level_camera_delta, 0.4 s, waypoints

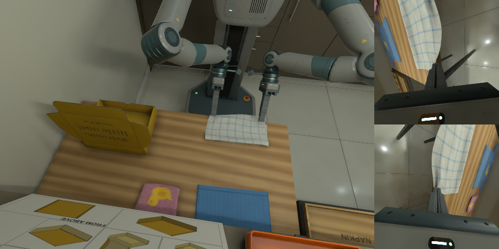R 127 822 571, -9 77 -64, -11 -64 -76, 1. L 344 821 539, -9 76 -64, 11 65 76, 2. Base. Camera 835, 1 85 52, 100 -1 0

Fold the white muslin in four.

R494463469503500500499 L499464470504500499498 B500500500
